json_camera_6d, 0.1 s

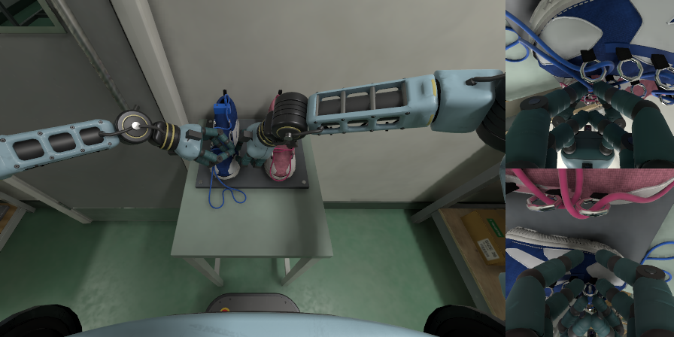R -21 -42 588, -41 24 88, 2 97 -25, 11, tips 19 -14 131, 19 14 131, -19 14 131, -19 -14 131. L -70 -47 564, 79 16 60, -3 -96 28, 3, tips 19 10 131, 19 -9 131, -19 -7 130, -19 5 131. Base. Head 0 55. Camera 1369, 0 -56 -83
{"right": {"position": [-0.021, -0.042, 0.588], "rotation": [0.912, 0.091, 0.401, 0.016, 0.967, -0.254], "gripper": 0.011, "thumb": [0.019, -0.014, 0.131], "index": [0.019, 0.014, 0.131], "middle": [-0.019, 0.014, 0.131], "ring": [-0.019, -0.014, 0.131]}, "left": {"position": [-0.070, -0.047, 0.564], "rotation": [-0.618, 0.239, 0.749, -0.027, -0.958, 0.284], "gripper": 0.003, "thumb": [0.019, 0.010, 0.131], "index": [0.019, -0.009, 0.131], "middle": [-0.019, -0.007, 0.130], "ring": [-0.019, 0.005, 0.131]}, "base": [0.000, 0.000, 0.000], "head": [0.001, 0.959]}

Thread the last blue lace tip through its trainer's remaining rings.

{"right": {"position": [-0.022, -0.041, 0.592], "rotation": [0.900, 0.094, 0.426, 0.015, 0.969, -0.246], "gripper": 0.011, "thumb": [0.019, -0.013, 0.131], "index": [0.019, 0.014, 0.131], "middle": [-0.019, 0.014, 0.132], "ring": [-0.019, -0.015, 0.131]}, "left": {"position": [-0.061, -0.047, 0.566], "rotation": [-0.618, 0.239, 0.749, -0.027, -0.959, 0.284], "gripper": 0.000, "thumb": [0.019, 0.005, 0.128], "index": [0.019, 0.001, 0.126], "middle": [-0.019, 0.001, 0.126], "ring": [-0.019, -0.005, 0.126]}, "base": [0.000, 0.000, 0.000], "head": [0.001, 0.959]}
